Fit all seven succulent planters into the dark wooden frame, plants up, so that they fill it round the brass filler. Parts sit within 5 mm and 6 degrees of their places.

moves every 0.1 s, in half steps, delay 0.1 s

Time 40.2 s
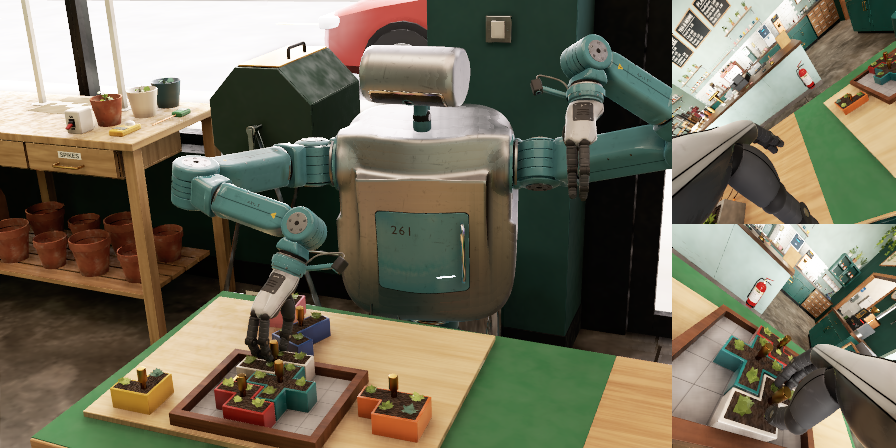C521 R463696602497600496436495423028t515525624i524569626m506568625e423638668 L598631622500600500518500598096t515512623i521394624m504394625e660626658

R500490500
R500478500e503482501
R501456502
R503438508500502500500
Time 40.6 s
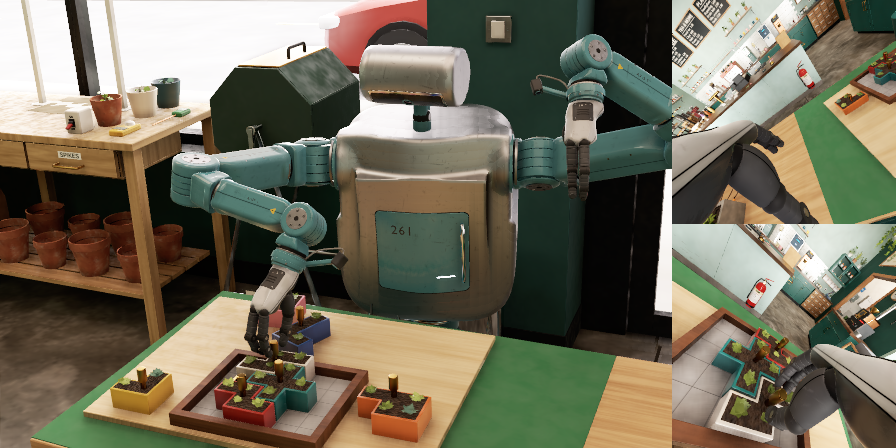C521 R463693602497600497436495423028t515525624i523569626m506568625e423636668 L598631622500600500519500598096t515512623i521394624m504394625e660626658

R508436531501516497500
R515446556501532497500
R520474580501542497500e515466495
R524504591503544497500e519456494
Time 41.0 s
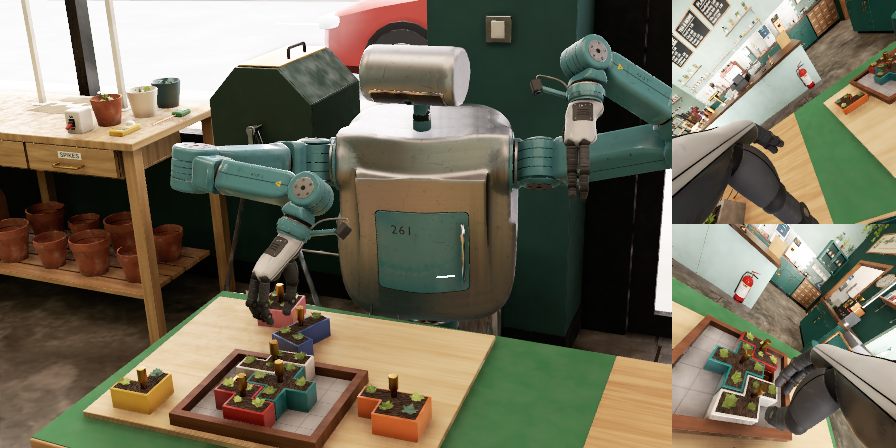C521 R466681613498600497422497438028t515525624i523569626m506568625e424629669 L598631622500600500519500598096t515512623i521394624m504394625e660626658

R523518594503544497500e525446494 Le498498501
R521520590503542497500e530442496
R519514576504532499500e527448497
R514514561504522499500e522468497
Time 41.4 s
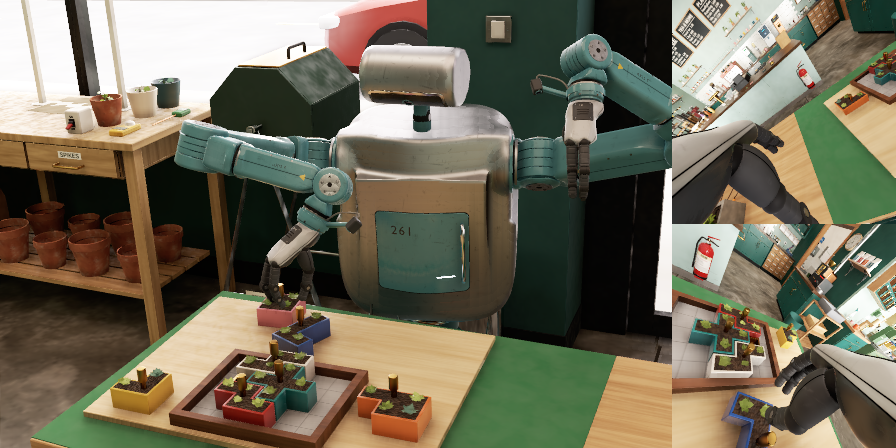C521 R470684630500600498408499460028t515525624i523569626m506568625e428620668 L598631622499600500518500598096t515512623i521394624m504394625e660626658

R509510541504512499500e515478499
R506508525e511482501
R504502511
hold
